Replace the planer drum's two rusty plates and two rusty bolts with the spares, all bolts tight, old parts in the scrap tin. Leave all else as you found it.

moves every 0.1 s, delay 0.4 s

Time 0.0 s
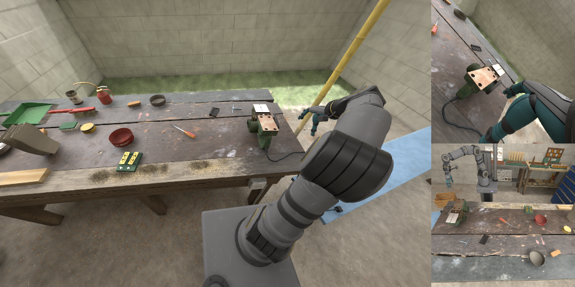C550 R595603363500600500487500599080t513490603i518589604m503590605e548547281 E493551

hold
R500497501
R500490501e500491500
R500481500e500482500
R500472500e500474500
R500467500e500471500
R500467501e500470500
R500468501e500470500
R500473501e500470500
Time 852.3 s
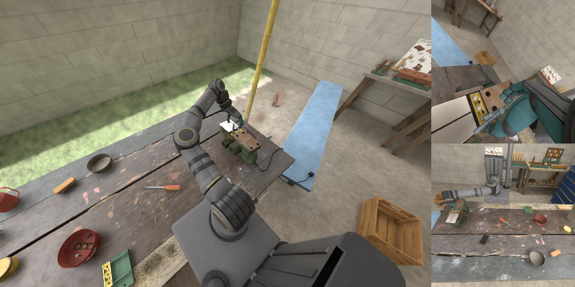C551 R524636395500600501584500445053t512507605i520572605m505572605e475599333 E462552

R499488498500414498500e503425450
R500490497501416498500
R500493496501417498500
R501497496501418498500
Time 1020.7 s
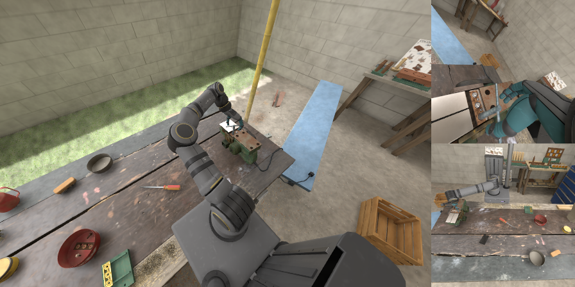C551 R524637392500600500591500459053t512506605i520572605m506572606e473589328 E462552

R503502499500415499500
R502504500500416499500
R501502501501426499500
R500497502503437500500e597456483
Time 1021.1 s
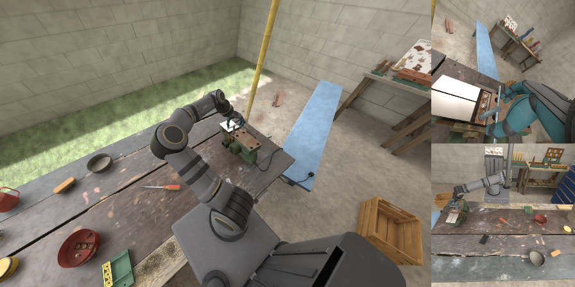C551 R525637393498600500597502526053t512506605i520572605m506572606e467578316 E462552

R499492503504447500500
R500491503503450500500
R500492504502447500500
R500493505502443501500
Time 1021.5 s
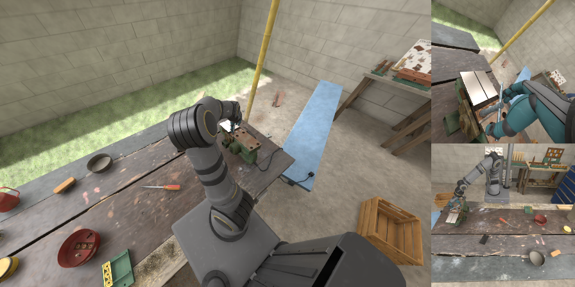C551 R525640392499600496546504589053t512506605i520572605m506572606e488554306 E462552

R499494506502435502500
R499495506502427503500
R499497505502420503500
R498498503501416503500
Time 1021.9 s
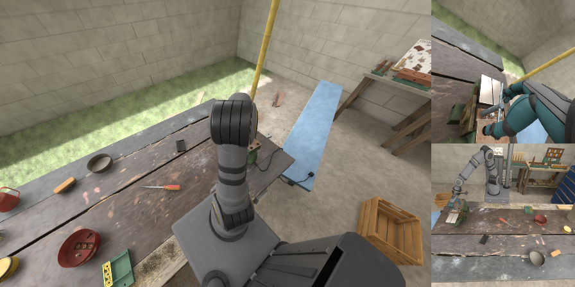C551 R525639392501600497493503600053t512506605i520572605m506572606e509549304 E462552

R499499501500428502500
R500499500500451502500
R501499499500488502500
R501498499500527501500
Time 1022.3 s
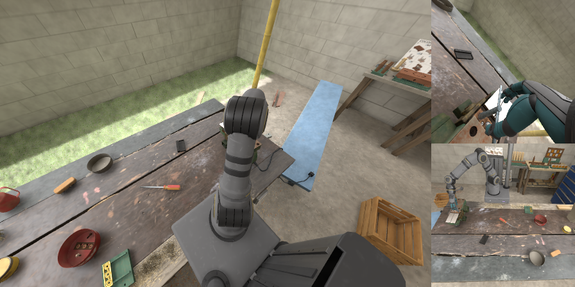C551 R525637394502600499427502569053t512506605i520572605m506572606e516553313 E462552

R501495499500557500500
R502492498500575500500
R502491497500578500500
R502491497501572501500
